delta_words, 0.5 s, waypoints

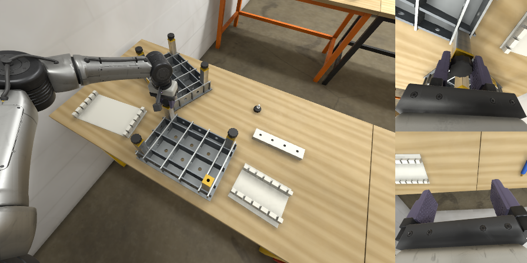R 539 394 53, 0 100 0, 92 0 -39, 94. L -125 545 450, 0 100 0, -97 0 25, 37. Base. Head 23 60. Camera 704, 0 87 50, 100 0 0

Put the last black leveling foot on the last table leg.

R right 0 L right 0 open 19 B500500500
